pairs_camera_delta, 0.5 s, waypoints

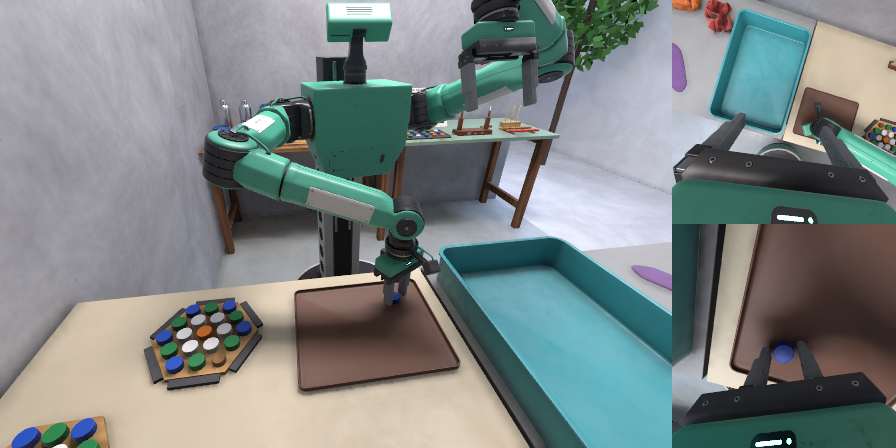R 141 167 729, 1 86 51, -78 32 -54, 39. L 290 -216 540, 14 98 14, -96 16 -22, 110. Base. Camera 1313, -1 -87 -50

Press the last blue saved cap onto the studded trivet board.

R: position x=-1 y=-4 z=-3 grip=-39 | base forward=+0 left=+0 turn_left=+0.0
